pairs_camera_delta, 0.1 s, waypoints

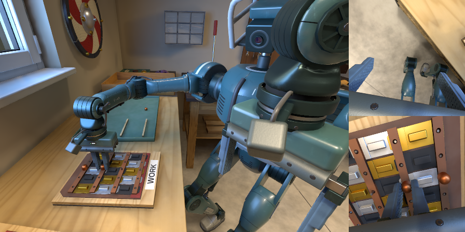R -236 162 565, -2 89 46, -100 -2 1, 16. L 121 107 244, -2 89 46, -58 -39 72, 110. Base. Camera 455, 2 -89 -46

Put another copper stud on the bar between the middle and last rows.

R: position x=+0 y=+1 z=+0 rotation rx=+0.2 ry=+0.1 rz=+0.1 grip=+6 | L: position x=+0 y=+0 z=+0 | base forward=+0 left=+0 turn_left=+0.0
